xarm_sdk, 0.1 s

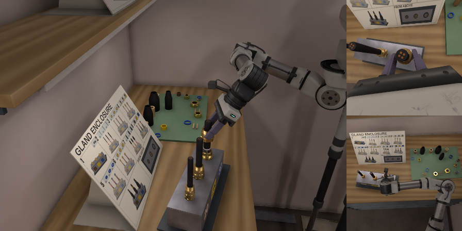R 660 303 184, 55 16 -82, 28 -96 0, 42. Base. Camera 563 1127 708, 22 -84 -49, -97 -24 -1
arm.set_servo_cartesian([660.1, 302.9, 183.6, -180.0, -34.8, 16.5])
arm.set_gripper_position(321)
base.move(0.0, 0.0, 0.0)

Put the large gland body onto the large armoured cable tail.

arm.set_servo_cartesian([660.2, 303.1, 149.3, -179.9, -34.8, 16.5])
arm.set_gripper_position(244)
base.move(-0.1, 0.1, 0.0)
